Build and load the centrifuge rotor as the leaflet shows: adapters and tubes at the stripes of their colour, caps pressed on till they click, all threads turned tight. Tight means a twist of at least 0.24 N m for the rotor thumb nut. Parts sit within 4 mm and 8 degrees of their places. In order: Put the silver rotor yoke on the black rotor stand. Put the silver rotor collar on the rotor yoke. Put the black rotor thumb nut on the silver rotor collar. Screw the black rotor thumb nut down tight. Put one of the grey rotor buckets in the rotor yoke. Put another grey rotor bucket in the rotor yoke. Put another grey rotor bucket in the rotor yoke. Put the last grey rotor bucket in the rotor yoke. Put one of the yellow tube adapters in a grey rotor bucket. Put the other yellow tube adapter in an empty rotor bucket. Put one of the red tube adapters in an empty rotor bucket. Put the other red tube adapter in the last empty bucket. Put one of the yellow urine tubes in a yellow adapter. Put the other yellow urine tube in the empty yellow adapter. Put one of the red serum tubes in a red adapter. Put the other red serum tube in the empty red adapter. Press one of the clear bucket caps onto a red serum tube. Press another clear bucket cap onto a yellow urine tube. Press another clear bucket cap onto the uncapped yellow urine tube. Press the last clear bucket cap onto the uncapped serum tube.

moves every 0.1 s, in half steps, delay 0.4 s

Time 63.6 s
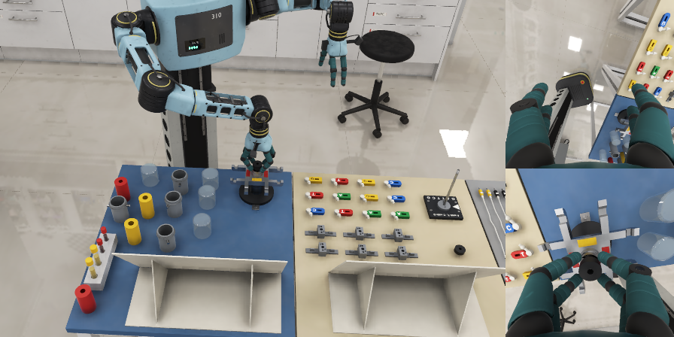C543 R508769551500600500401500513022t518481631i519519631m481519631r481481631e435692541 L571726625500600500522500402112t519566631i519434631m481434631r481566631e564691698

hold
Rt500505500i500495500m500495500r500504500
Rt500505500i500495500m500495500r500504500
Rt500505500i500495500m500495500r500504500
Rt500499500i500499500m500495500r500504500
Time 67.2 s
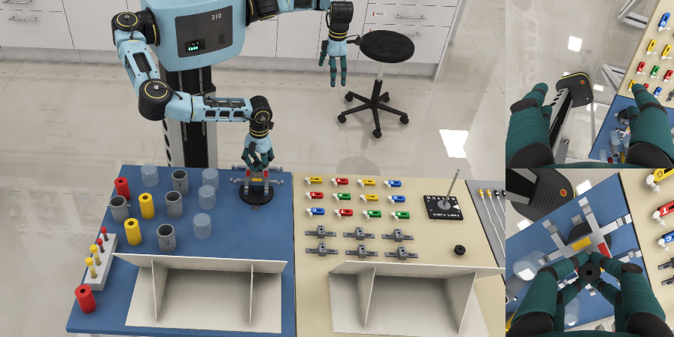C543 R508770551500600500577500436000t519492629i519508630m481505629r481493630e433701543 L571726624500600500522500402112t519566631i519434631m481434631r481566631e564691698

R499496504500648498500
R499496504500648500500e499516506
R499496504500648500500
R499494504498640500500
R500494502498602500500
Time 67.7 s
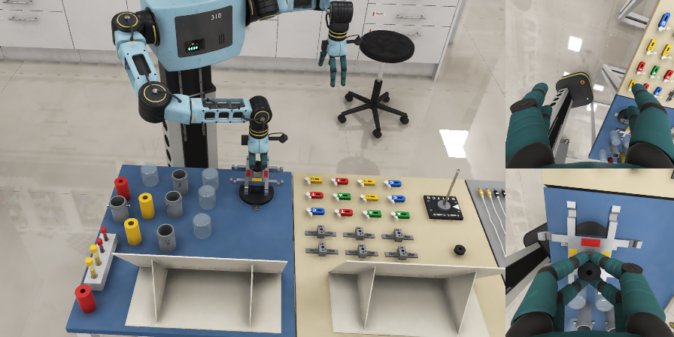C543 R508770551500600500476500403000t519492629i519508630m481505629r481493629e432705544 L571726624500600500522500402112t519566631i519434631m481434631r481566631e564691698

hold
hold
R500494502500506498500
hold
hold
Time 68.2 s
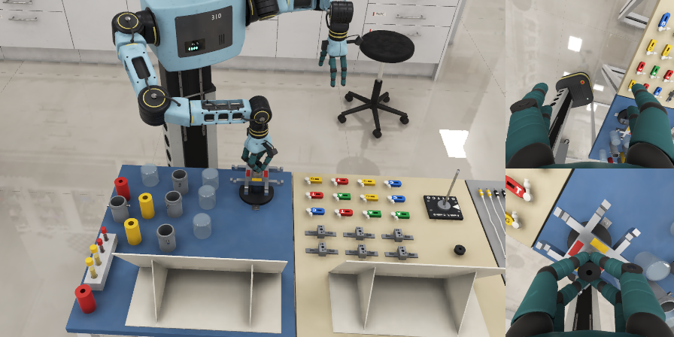C543 R508770551499600500413500451000t519492629i519508630m481505629r481493629e432708545 L571726625500600500522500402112t519566631i519434631m481434631r481566631e564691698

Rt499506497i500487493m500488493r500513493
Rt499500500i500496497m500498498r500503498
Rt499492502i500507501m500509501r500493501
Rt499490502i500510501m500512502r500489502
R500496502t499489502i500510501m500513502r500488502
